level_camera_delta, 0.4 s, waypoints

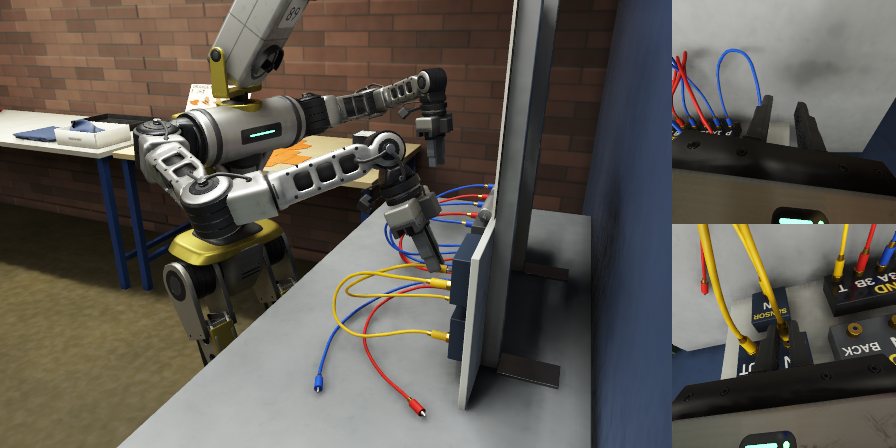R 162 389 797, 42 89 -19, 41 0 91, 13. L 264 362 1352, 10 99 -9, 65 1 76, 29. Base. Camera 569, -1 37 93, 100 1 0

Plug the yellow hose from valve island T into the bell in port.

R515500493499500499488 L500500500500500500500 B500500500
